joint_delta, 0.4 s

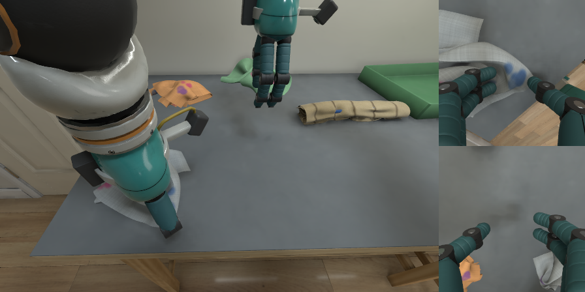R joints 83 36 -73 81 84 -85 -122, 500 -78 104, -1 0 -100, -100 -5 1, 56, tips 0 -37 146, 12 35 147, -12 36 147. L joints 87 41 -100 122 -113 70 -40, 315 86 26, 8 5 -100, -81 -58 -9, 40, tips 0 29 145, 12 -28 147, -12 -28 147. Torso joints 486. Base. Head 0 45. Camera 189 0 265, 71 0 -71, 0 -100 0

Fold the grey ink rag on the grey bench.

R500500500499500500500501t500500500i500500500m500501500 L491495495492490496500501t500499500i500501500m500501499 B500500500 E499499
